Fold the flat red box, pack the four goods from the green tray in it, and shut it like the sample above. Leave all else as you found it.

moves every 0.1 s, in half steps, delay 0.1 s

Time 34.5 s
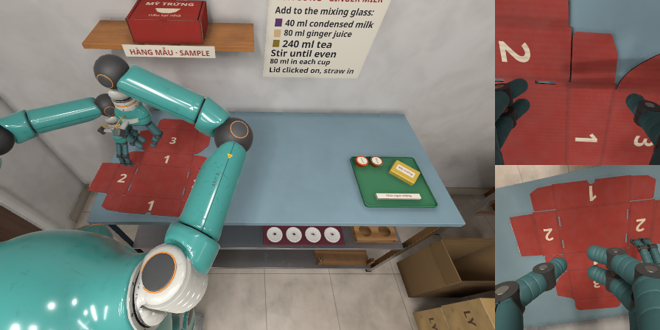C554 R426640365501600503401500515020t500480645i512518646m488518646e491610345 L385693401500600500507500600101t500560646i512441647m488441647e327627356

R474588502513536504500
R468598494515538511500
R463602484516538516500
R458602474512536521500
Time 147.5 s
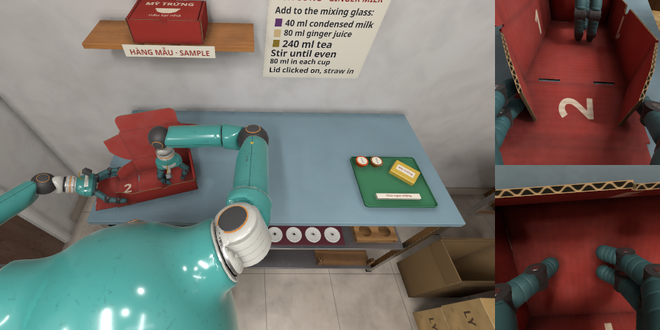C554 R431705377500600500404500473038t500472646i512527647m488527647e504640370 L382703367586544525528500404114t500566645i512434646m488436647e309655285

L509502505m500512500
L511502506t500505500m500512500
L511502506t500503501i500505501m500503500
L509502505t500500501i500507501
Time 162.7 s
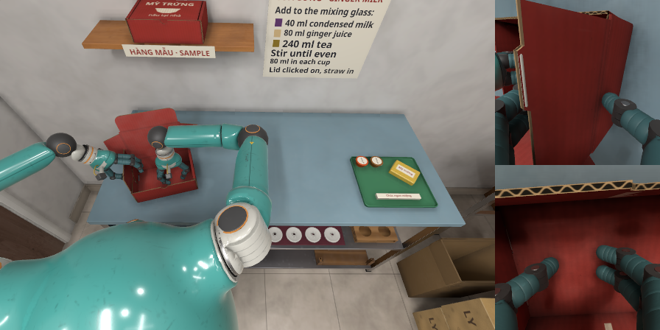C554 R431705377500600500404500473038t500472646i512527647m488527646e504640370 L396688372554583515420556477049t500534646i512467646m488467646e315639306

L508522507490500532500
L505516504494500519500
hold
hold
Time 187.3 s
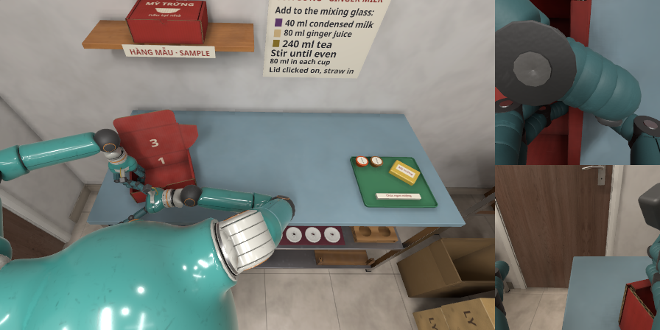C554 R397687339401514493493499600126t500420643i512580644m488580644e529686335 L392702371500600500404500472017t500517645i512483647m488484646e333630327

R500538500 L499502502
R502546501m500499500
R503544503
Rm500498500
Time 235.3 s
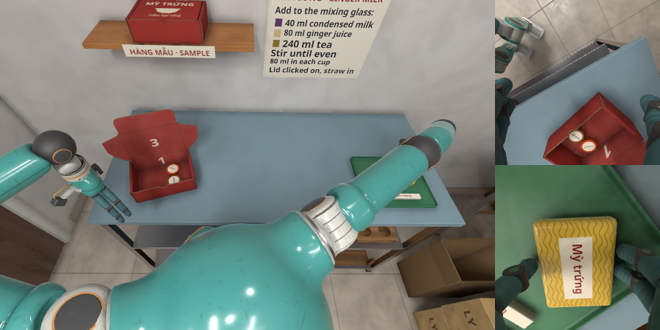C554 R663703388500600500566500575078t500451646i512546647m488545647e609620343 L399658326500600499416500555126t500575646i512426646m488426647e355607267

Rt500503500i500495500m500495500
Rt500504500i500495500m500495500
Rt500499500i500495500m500501500
Rt500501500i500499500m500499500
Rt500505500i500498500m500497500
Rt500509500i500496500m500494500
Rt500510499i500494499m500493499
hold
Rt500510499i500492499m500491499
hold
Rt500509500
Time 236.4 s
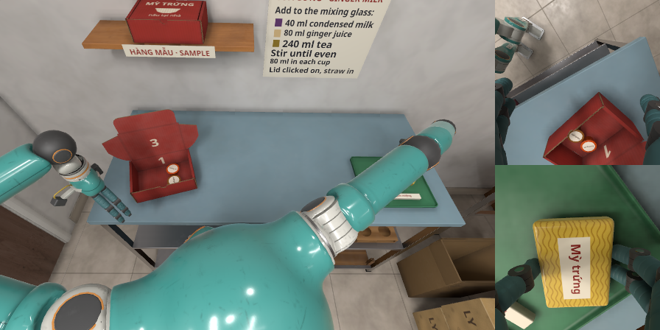C554 R663703388500600500566500575068t500455645i512540646m488540647e609620343 L399658326500600499416500555126t500575646i512426646m488426647e355607267

hold
R499474497
R496428499
R477414501500492500500
R443440501499482502500
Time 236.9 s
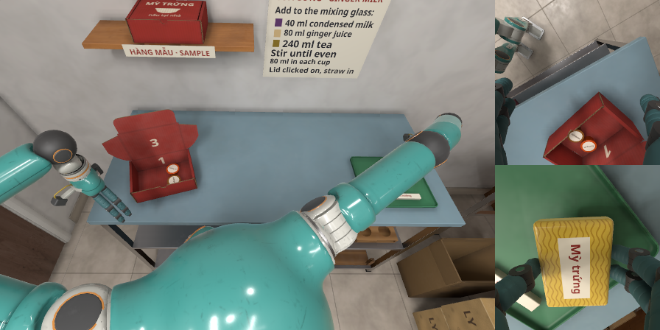C554 R662693388500600500565500576067t500455645i512540646m488540647e609615341 L399658326500600499416500555126t500575646i512426646m488426647e355607267

R420466501500474500500
R405482501500468500500e498432455
R394490502499466502500
R389494500499464502500
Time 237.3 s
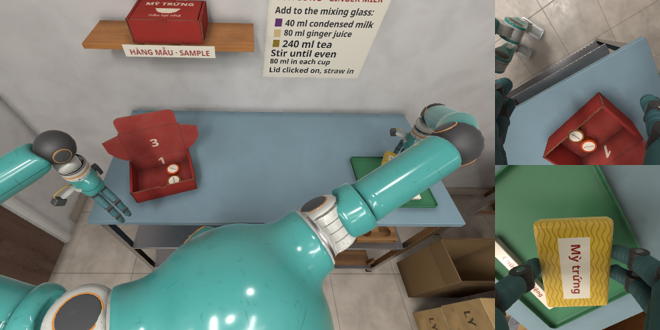C554 R644686388501600500548500588067t500455645i512540646m488540647e610597331 L399658326500600499416500555126t500575646i512426646m488426647e355607267

R386492501501464503500
R388492502499464502500
R388494502499464502500
R389494500499464502500
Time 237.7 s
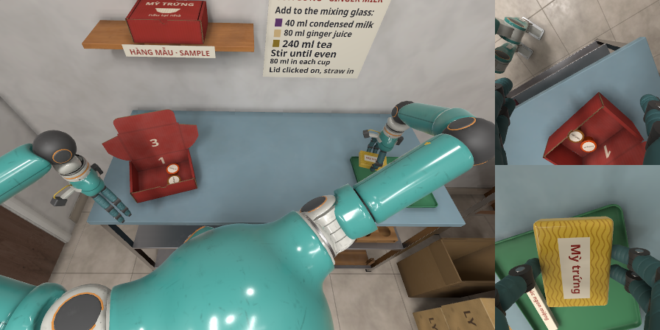C554 R619685388500600500522500598067t500455645i512540646m488540647e608589325 L399658326500600499416500554126t500575646i512426646m488426647e355607267

R389492500500464500500
R391492500500464500500
R391494500499464502500
R388494502499466502500
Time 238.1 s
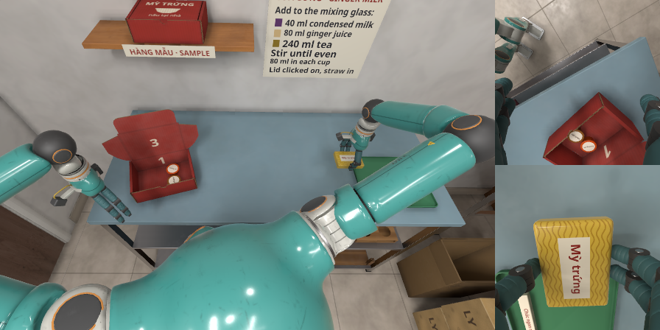C554 R595683388501600500494500600067t500455645i512540646m488540647e607587324 L399658326500600499416500555126t500575646i512426646m488426647e355607267

R388494502499466502500
R388492502499464502500
R389492500500464500500
R391494500500464500500
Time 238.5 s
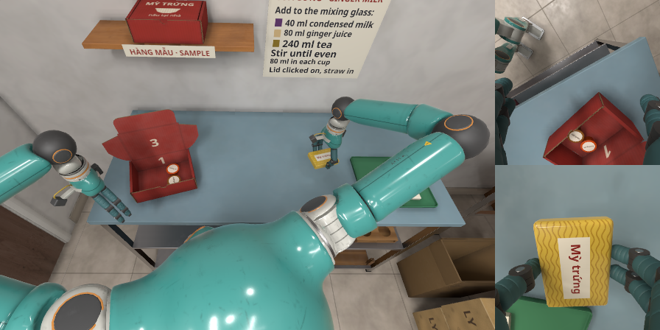C554 R570682388500600500467500594067t500455645i512540646m488540647e608592330 L399658326500600499416500555126t500575646i512426646m488426647e355607267

R390494502499464502500
R391492500499464502500
R389492500500464500500
R389494500500464500500
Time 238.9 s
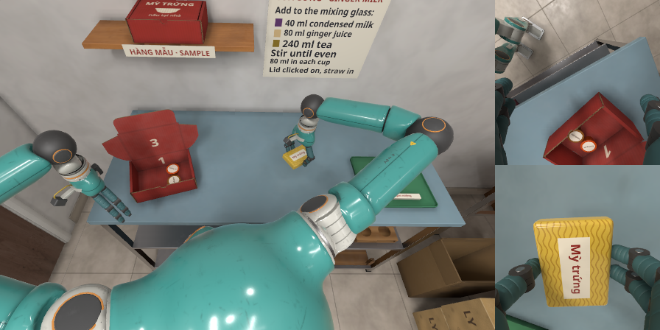C554 R546680388500600500442500582067t500455645i512540646m488540647e606605343 L399658326500600499416500555126t500575646i512426646m488426647e355607267

R389494500500464500500
R391492500500466500500e429556576
R389492500500466500500e420542571
R391492500499464502500e412538564
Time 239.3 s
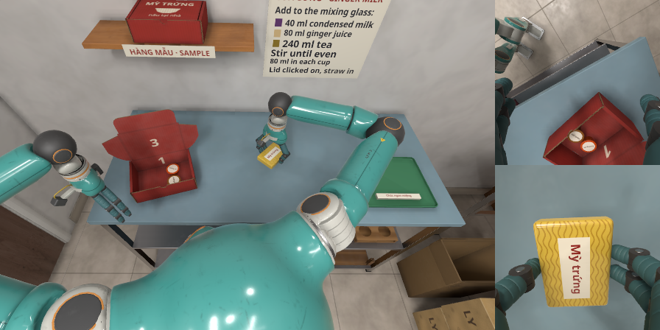C554 R521679388500600500422500563067t500455645i512540646m488540647e593621360 L399658326500600499416500555126t500575646i512426646m488426647e355607267

R391494500499464502500e406534558
R391494500500464500500
R391492500502464501500
R391494498502464501500
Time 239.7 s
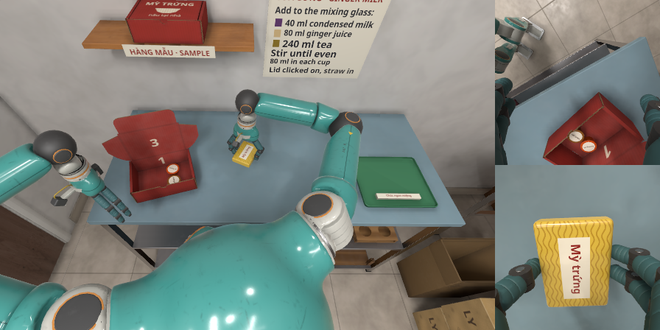C554 R497677388500600500408500539067t500455645i512540646m488540647e572628373 L399659326500600499416500554126t500575646i512426646m488426647e355607267

R392494497500464500500
R399496493500464500500
R407498489502462501500
R412500486502462501500
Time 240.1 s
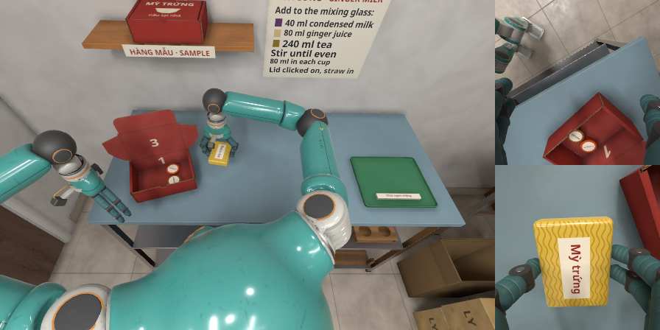C554 R473676387500600500401500512067t500455645i512540646m488540647e549631379 L399658326500600499416500555126t500575646i512426646m488426647e355607267

R413500484501462503500
R411502484499462502500
R409500483500464500500
R403500481502472501500e405486482
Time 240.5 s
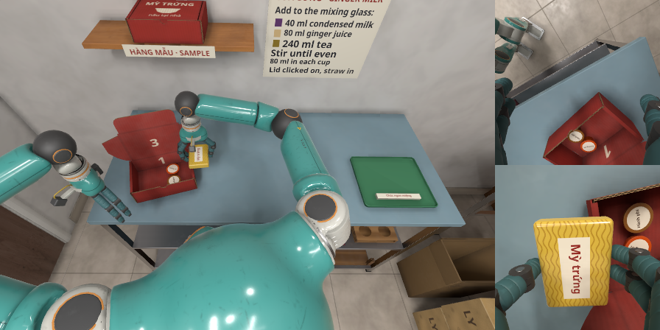C554 R454677383500600499402500482067t500455645i512540646m488540647e530631378 L399658326500600499416500555126t500575646i512426646m488426647e355607267

R395502479502482501500e399484474
R394502478502492501500
R394504476
R394504476
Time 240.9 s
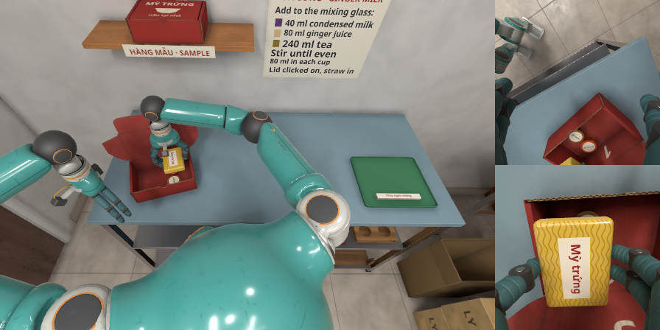C554 R431677379500600500404500471067t500455645i512540646m488540647e507628372 L399659326500600499416501554126t500575646i512426646m488426647e355607267

R402512479
R437526488
R472534495
R493522502
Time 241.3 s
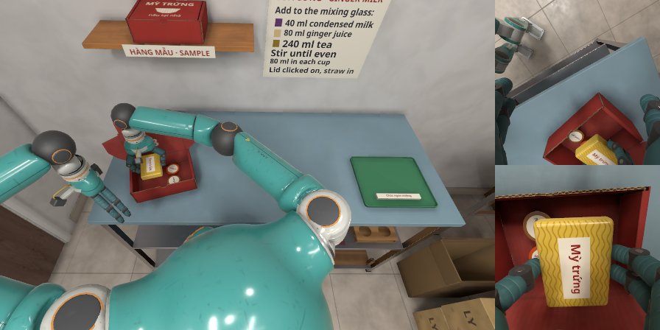C554 R413681375500600500404500471067t500455645i512540646m488540647e487627359 L399659326500600499416500555126t500575646i512426646m488426647e355607267

R499506502
hold
hold
R500520500
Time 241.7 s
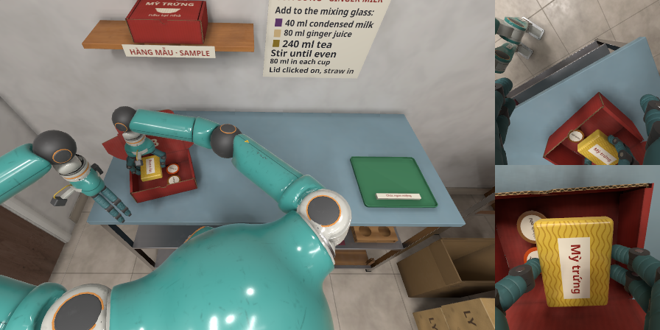C554 R413683375500600500404500471067t500455645i512540646m488540647e486628358 L399658326500600499416500555126t500575646i512426646m488426647e355607267

R502542501
R503550499
R500548500
R500548500
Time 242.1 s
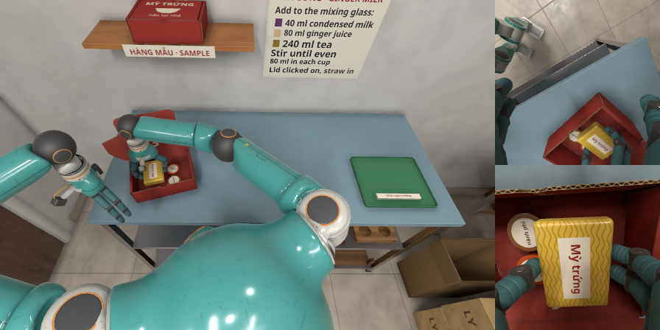C554 R413692375500600500404500471067t500455645i512540646m488540647e486633358 L399659326500600499416501555126t500575646i512426646m488426647e355607267

R500546500
R501534498
R500520500
R500518500
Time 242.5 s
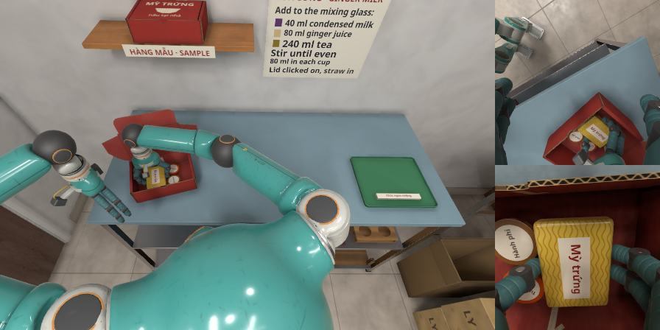C554 R413700375500600501404500471067t500456645i512540646m488540647e486637357 L399658326500600499416500555126t500575646i512426646m488426647e355607267

R502524501
R503524499
hold
hold
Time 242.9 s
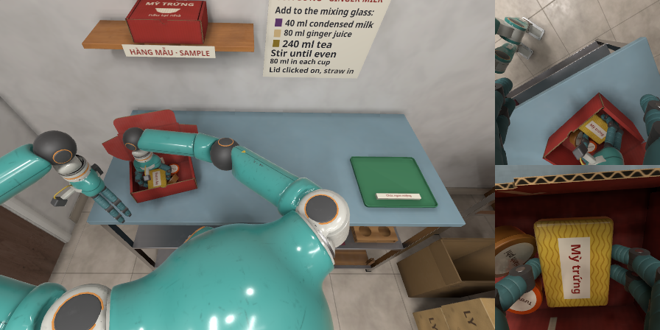C554 R413703374500600500404501471067t500456645i512540646m488540647e485639355 L399659326500600499416501555126t500575646i512426646m488426647e355607267

hold
hold
hold
hold
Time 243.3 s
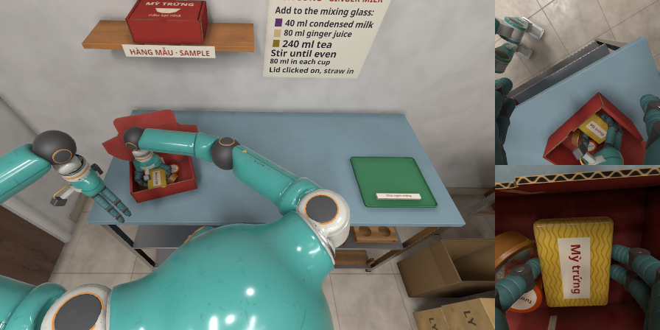C554 R413703375500600500404500471067t500456645i512540646m488540647e485639356 L399658326500600499416500555126t500575646i512426646m488426647e355607267

R497502501
hold
R497502501
hold
hold
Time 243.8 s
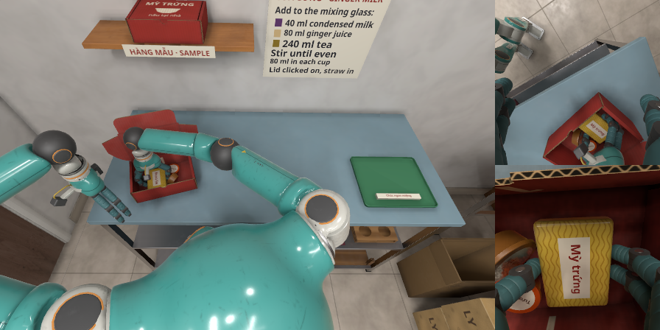C554 R413703375500600500404500471067t500456645i512540646m488540647e485639355 L399658326500600499416500554126t500575646i512426646m488426647e355607267

Rt500507500i500495500m500495500
Rt500502500i500498500m500498500
Rt500499500i500501500m500501500
Rt500498500i500502500m500502500
Rt500497500i500503500m500503500
Rt500496500i500504500m500504500
hold
Rt500499500i500504500m500504500
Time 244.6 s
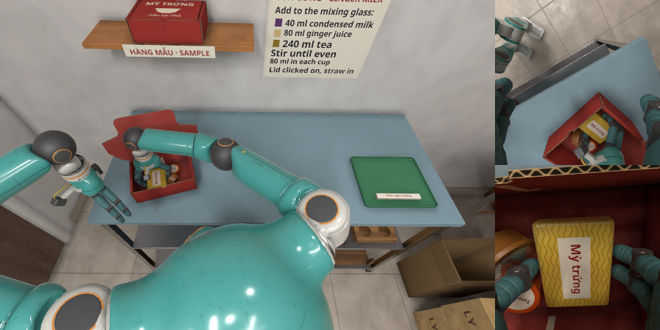C554 R413703375500600500404500471075t500451646i512544647m488543647e485639355 L399658326500600499416500555126t500575646i512426646m488426647e355607267

Rt500501500
hold
hold
R500490500
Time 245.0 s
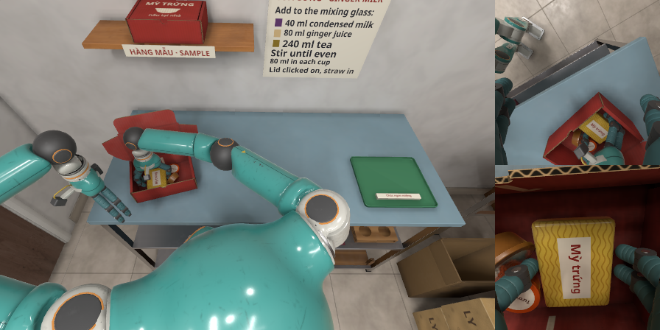C554 R413703375500600500404500471078t500451646i512547647m488546647e485639355 L399658326500600499416500555126t500575646i512426646m488426647e355607267

R500480500
R500474500e502480507
R502474501
R502476501
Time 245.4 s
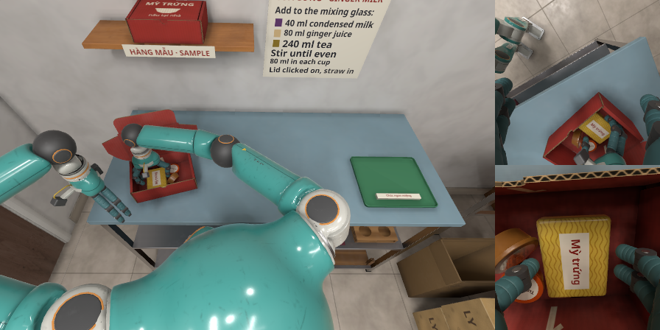C554 R413699375499600500404500471078t500451646i512547647m488546647e485637356 L399658326500600499416500555126t500575646i512426646m488426647e355607267

R502478501
R502486501
hold
hold
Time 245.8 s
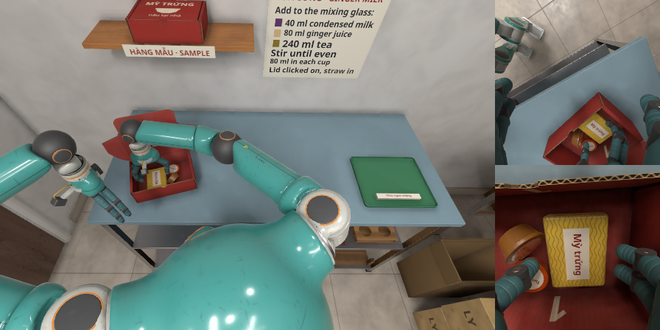C554 R413695375500600501404500471078t500451646i512547647m488546647e486634358 L399658326500600499416500555126t500575646i512426646m488426647e355607267

R500502494
R502504488
R506504489
R509504492
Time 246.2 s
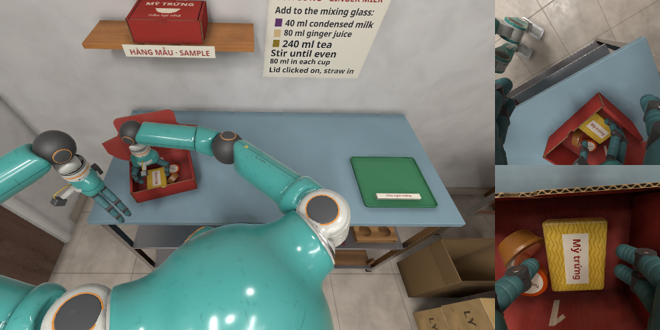C554 R413696373500600500404500471078t500451646i512547647m488546647e486635358 L399658326500600499416501555126t500575646i512426646m488426647e355607267

R512502495
R513502498
R513500498
R513500498
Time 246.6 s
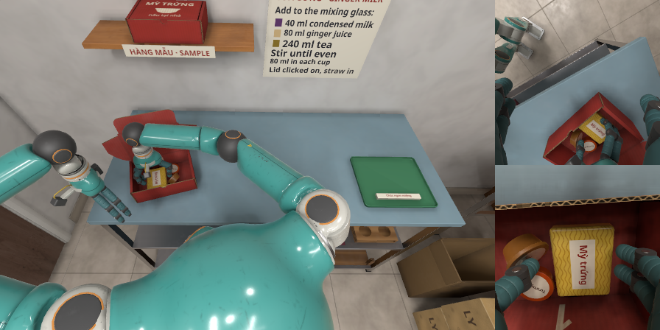C554 R416696373500600501404500471078t500451646i512547647m488546647e489636360 L399658326500600499416501555126t500575646i512426646m488426647e355607267

R513502498
R513502498
R509500499
R505500497
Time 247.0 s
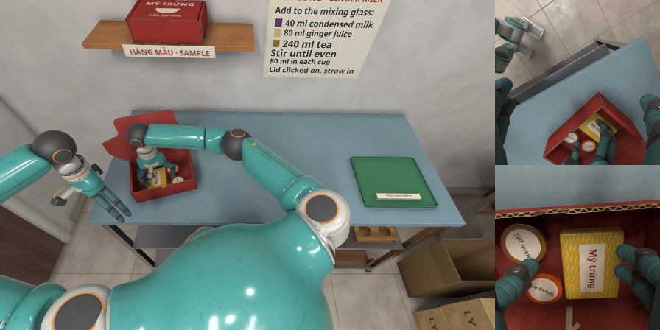C554 R419696372500600501404500471078t500451646i512547647m488546647e493637363 L399658326500600499416501555126t500575646i512426646m488426647e355607267

hold
hold
hold
R502454501t500509500i500492500m500492500
R508410502t500513500i500488500m500488500
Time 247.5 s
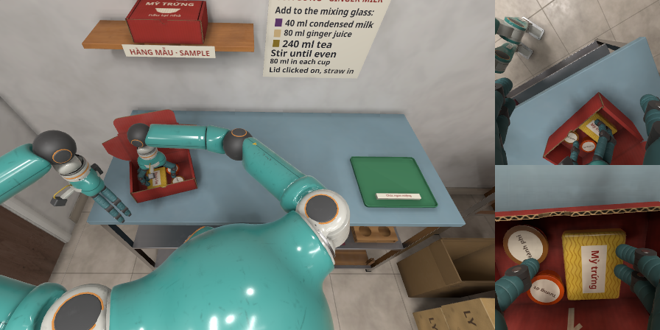C554 R419696372500600500404500471078t500451646i512547647m488546647e494637363 L399658326500600499416500554126t500575646i512426646m488426647e355607267

R535408509i500488500m500488500
R567434515498500499500t500511500i500488500m500488500e562470541
R589460523t500502500i500498500m500498500e584484546
R599480526t500506499i500495499m500495499e596498542
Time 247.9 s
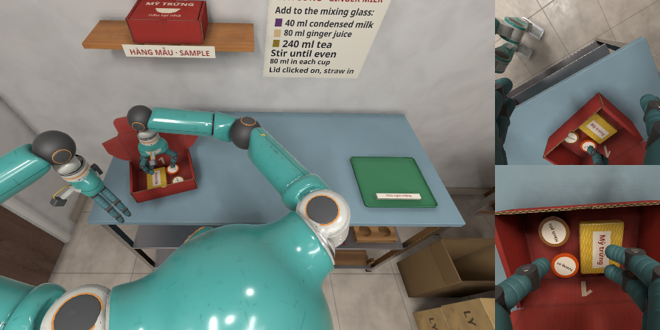C554 R427679374499600500404500471054t500464646i512535647m488534647e501629369 L399659326500600499416501555126t500575646i512426646m488426647e355607267

R605492526t500501500i500499500m500499500
R606492524t500505499i500496499m500496499
R605494521498502499500t500502500i500497500m500498500
R605496519498506499500t500503500i500498500m500498500
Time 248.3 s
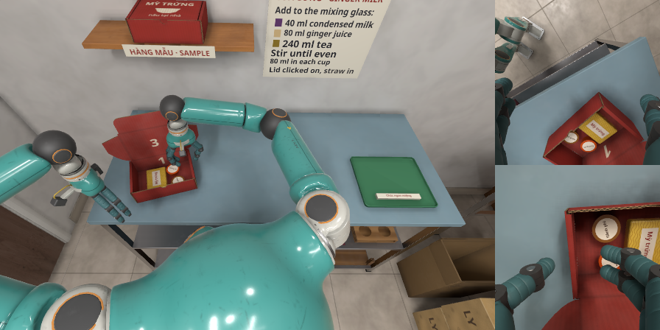C554 R450676379499600500404499471046t500468645i512531646m488531646e524630378 L399659326500600499416501555126t500575646i512426646m488426647e355607267

R606498509499514497500t500500501
R607500501501520498500t500503500i500499500m500498500
R607504493500526500500t500499500i500500501m500500501e608494491
R607506488498530499500e609490483
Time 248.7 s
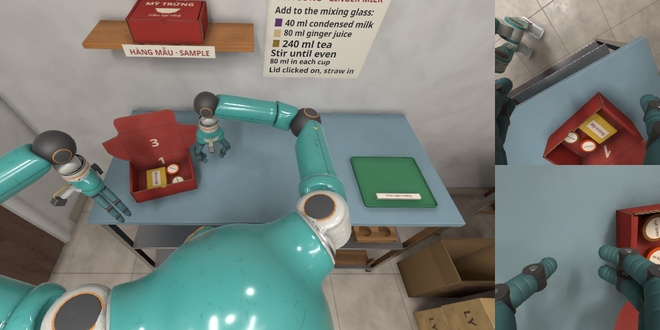C554 R473675382500600501402500480042t500470646i512529646m488529646e547631379 L399658326500600499416501555126t500575646i512426646m488426647e355607267

R607508488498532499500m500501500e605488473
R607506486498532499500
R607508486498530499500
R605508486498530499500
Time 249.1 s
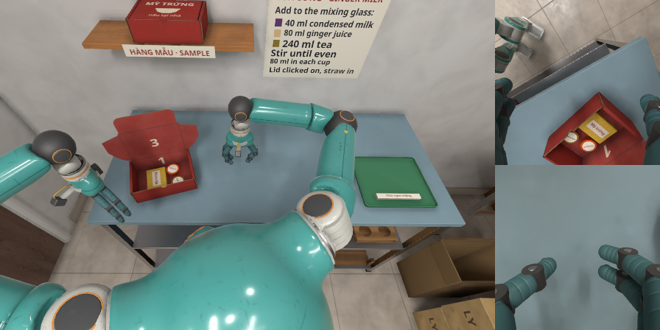C554 R497676379499600500400499504043t500469645i512530647m488529647e572628373 L399658326500600499416501555126t500575646i512426646m488426647e355607267

R607508486500532500500
R607506486500532500500
R607506486498532499500
R605506488499532497500
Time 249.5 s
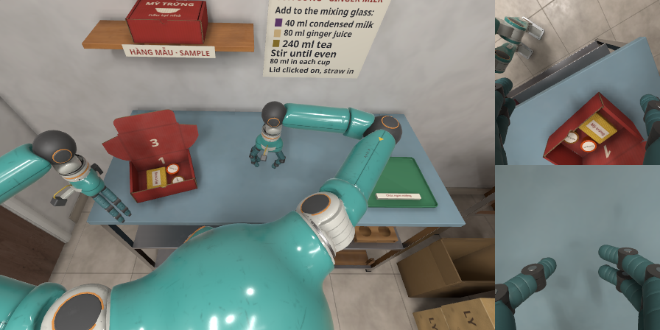C554 R521678376499600500404499528043t500469645i512530647m488530647e594619359 L399658326500600499416501555126t500575646i512426646m488426647e355607267

R607508486501530498500
R609506487500530500500
R609506487500532500500
R609506487500532500500e504416411
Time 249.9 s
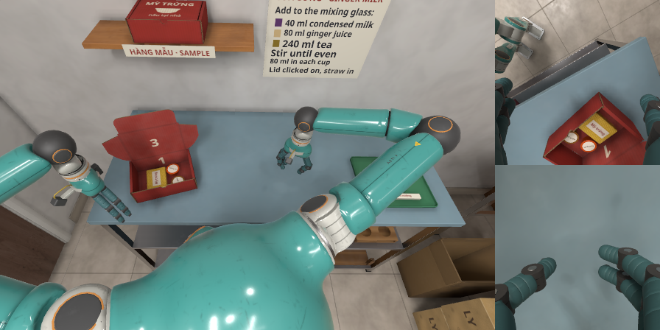C554 R545680373500600500413500550043t500469645i512530647m488530647e607599338 L399658326500600499416501555126t500575646i512426646m488426647e355607267

R609506487500532500500
R609506487500532500500
R610508485499532497500
R607508486499532497500
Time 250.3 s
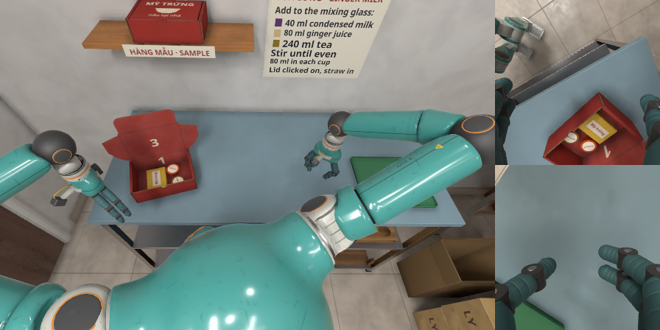C554 R569681370499600500428499570043t500469645i512530647m488530647e606583319 L399658326500600499416501555126t500575646i512426646m488426647e355607267

R605506486500530500500
R607506486500530500500
R609506487500530500500
R607508486501532498500
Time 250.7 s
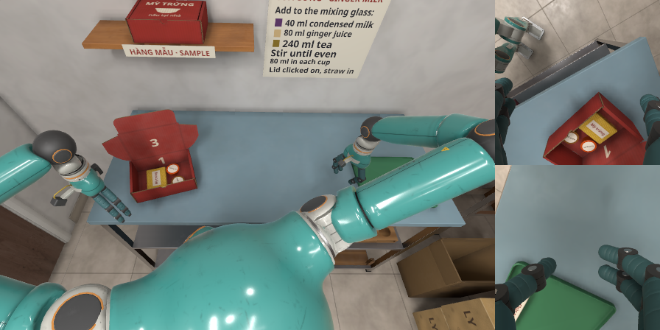C554 R593683367499600500447500585043t500469645i512530647m488530647e605577311 L399658326500600499416501555126t500575646i512426646m488426647e355607267

R608508484501532498500
R608506484498532499500
R607506486498532499500
R605508486501530498500
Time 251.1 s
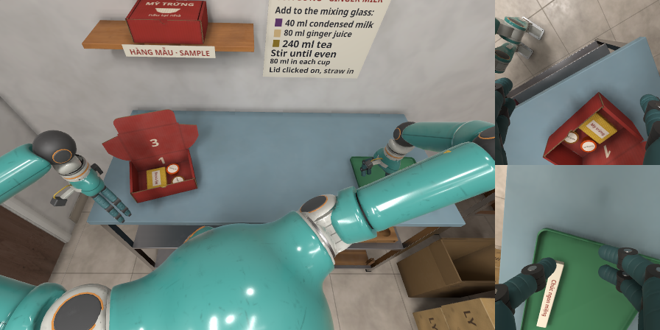C554 R617684364499600500470500595043t500469645i512530647m488530647e606578308 L399658326500600499416501555126t500575646i512426646m488426647e355607267

R608508484501530498500
R604508485500530500500
R581506489498524499500
R555504493499516497500
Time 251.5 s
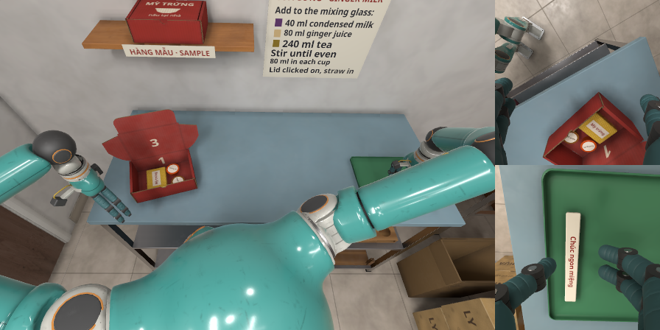C554 R640686361499600500493500600043t500469645i512530647m488530647e609583310 L399658326500600499416501555126t500575646i512426646m488426647e355607267

R528500497501508498500
hold
R500500500
hold
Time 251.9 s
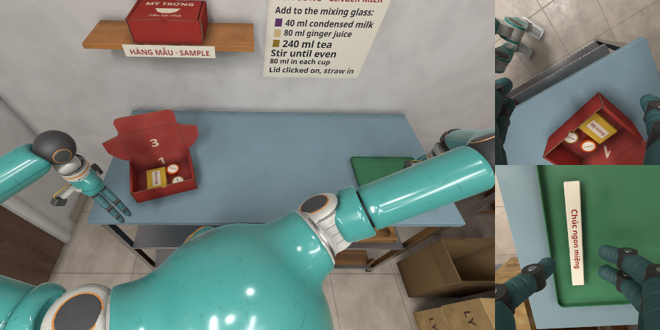C554 R647686360499600500500500600043t500469645i512530647m488530647e611586311 L399658326500600499416501554126t500575646i512426646m488426647e355607267

R500506500
R497532501
R495560503500498500500
R496574501
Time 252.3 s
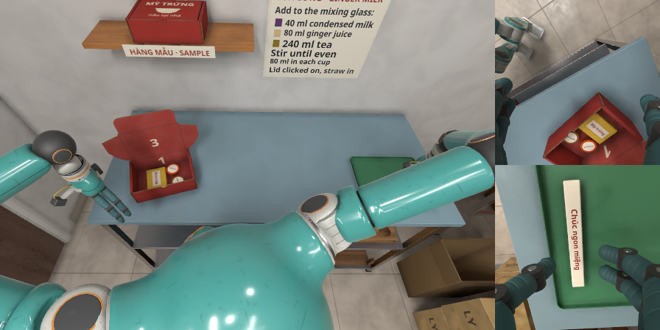C554 R647689360500600500500500600043t500469645i512530647m488530647e611587313 L399658326500600499416500555126t500575646i512426646m488426647e355607267

R497570501
R500548500
R500526500
R500510500
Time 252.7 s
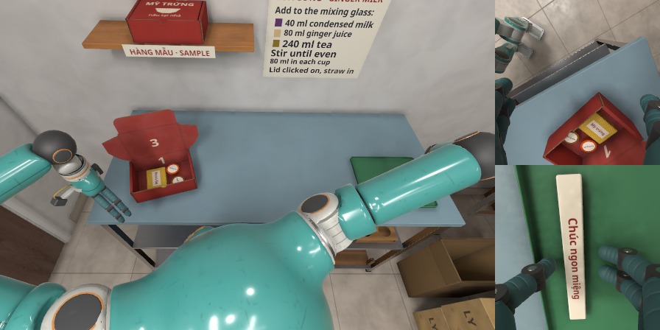C554 R647703361499600500499500600043t500469645i512530647m488530647e613593319 L399658326500600499416501555126t500575646i512426646m488426647e355607267

hold
hold
R499502497t500504500i500495500m500496500
R499500496t500505500i500494500m500495500
R499500496
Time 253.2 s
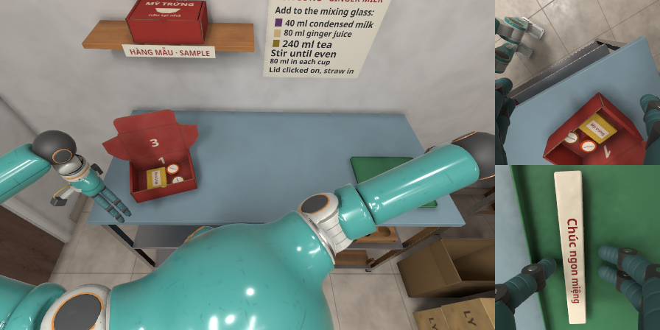C554 R647704361500600501499499600043t500470645i512529647m488529647e613594320 L399658326500600499416500554126t500575646i512426646m488426647e355607267

Rt500505500i500494500m500495500
Rt500505500i500494500m500495500
Ri500494500m500495500
Rt500505500i500494500m500495500
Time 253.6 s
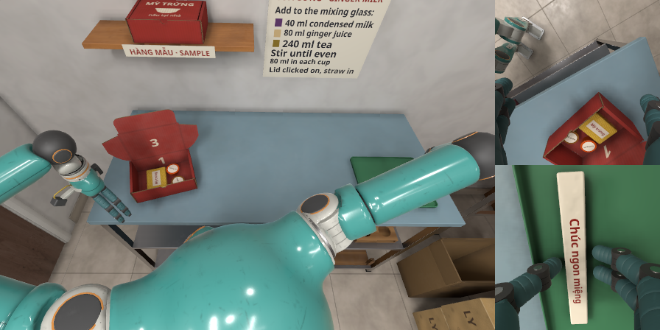C554 R647704360500600500499500600030t500476645i512522647m488523646e613593319 L399658326500600499416501555126t500575646i512426646m488426647e355607267

Rt500505500i500494500m500495500
Ri500494500m500495500
Rt500499500i500497500m500495500
Rt500499500i500499499m500498500
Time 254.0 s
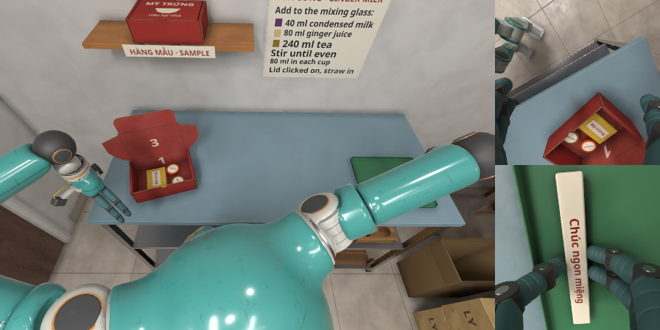C554 R647704360500600500499500600020t500480646i512517647m488518647e613593319 L399658326500600499416500555126t500575646i512426646m488426647e355607267

Rt500504498i500497498
Rt500509497i500495498m500498499
Rt500511497i500493498m500495498
hold
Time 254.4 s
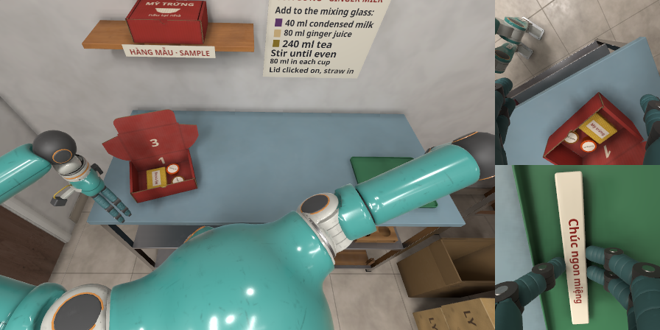C554 R647704360500600500499500600019t500480645i512516646m488517647e613593319 L399658326500600499416500555126t500575646i512426646m488426647e355607267

Rm500494498
R500492500i500492498
R500454500
R494418500
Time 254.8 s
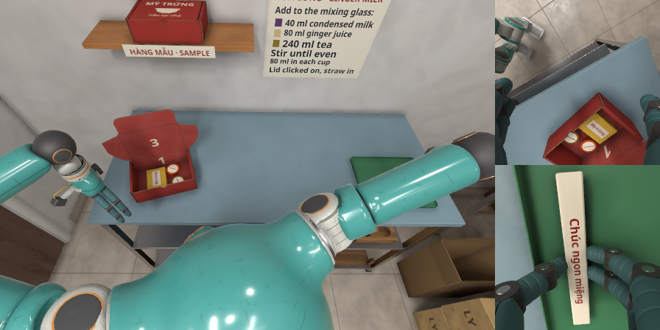C554 R647704360500600500499500600018t500482645i512516647m488517647e613593319 L399658326500600499416500555126t500575646i512426646m488426647e355607267

R465418505500498500500
R431440511500496500500
R408466517500494500500
R399486520
